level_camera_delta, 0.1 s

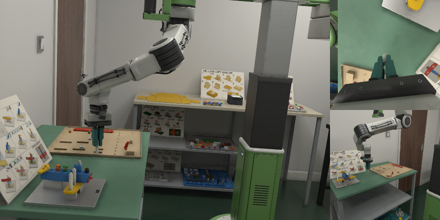R -238 420 1351, 0 100 1, -86 1 -52, 11. Base. Camera 528, 1 20 98, 100 -7 0

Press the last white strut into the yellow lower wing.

R492493435499501501489 B500500500
